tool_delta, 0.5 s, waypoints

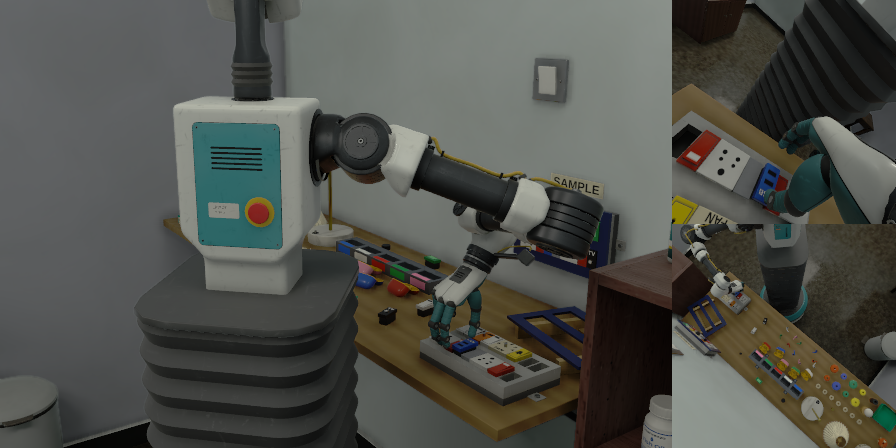R 234 602 1335, 0 100 0, -85 0 -53, 56, tips 15 11 124, 23 82 125, 6 83 125, -10 40 64, -21 39 59. Base. Camera 682, 0 27 96, 100 1 0

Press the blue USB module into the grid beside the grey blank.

R497521512500500500500t500500500i500500500m500500500r500500502l500500500 B500500500
